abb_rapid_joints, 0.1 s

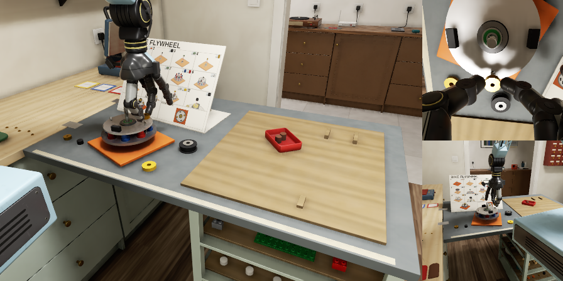R joints -5 35 -5 110 5 35 2, 678 18 122, -1 0 -100, 100 -9 -1, 21, tips 0 -23 175, 30 103 172, 0 21 178, -30 104 172. Torso joints 549. Camera -69 -413 474, 84 25 -48, 28 -96 -2
MoveAbsJ [-5.3,35.1,-4.8,110.2,5.2,35.3,2.5], vmax, fine, tool0;
g_MoveTo 21.0;
Set_thumb [0.0,-23.0,175.5];
Set_index [30.3,103.4,172.0];
Set_middle [0.0,21.4,177.8];
Set_ring [-30.3,103.7,171.7];
Set_torso [548.8];

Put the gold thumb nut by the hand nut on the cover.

MoveAbsJ [-5.6,35.4,-4.7,110.2,5.3,35.0,2.7], vmax, fine, tool0;
g_MoveTo 5.9;
Set_thumb [0.0,-19.8,174.3];
Set_index [30.3,103.7,171.7];
Set_middle [0.0,16.9,176.5];
Set_ring [-30.3,104.2,171.2];
